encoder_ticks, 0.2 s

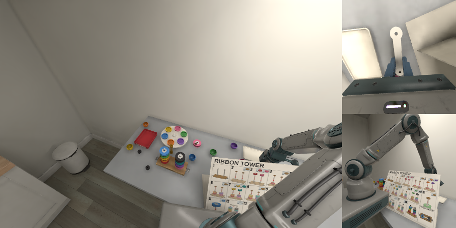R joints 57 46 21 107 -29 33 -91, 432 -321 49, -1 1 -100, -96 27 1, 17. Torso joints 610. Base. Camera 8 161 780, 75 10 -65, 13 -99 0
2699,2568,2291,3268,1722,2422,1007,17,610,0,0,2048

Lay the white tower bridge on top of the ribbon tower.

2646,2515,2292,3344,1732,2398,1071,0,610,0,0,2048
